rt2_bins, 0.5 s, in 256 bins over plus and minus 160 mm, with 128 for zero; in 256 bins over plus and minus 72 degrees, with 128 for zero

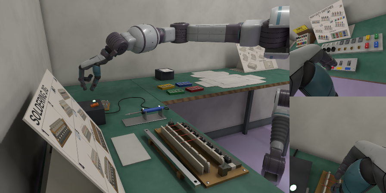R 603 -944 922, 12 -12 -99, 56 -81 17, 2, tips 22 42 153, 24 74 155, 8 54 93. L 718 -22 1033, 0 0 -100, -100 0 0, 119, tips 22 14 152, 30 -130 154, 6 -130 154. Camera 1232 -228 1174, -80 -50 -32, -52 85 -3

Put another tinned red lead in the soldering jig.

0 125 98 87 128 129 117 250 128 128 128 128 128 128 128 128 128 128 128 128 128 128 128 0 128 128 128 128 128 128 128 128 128
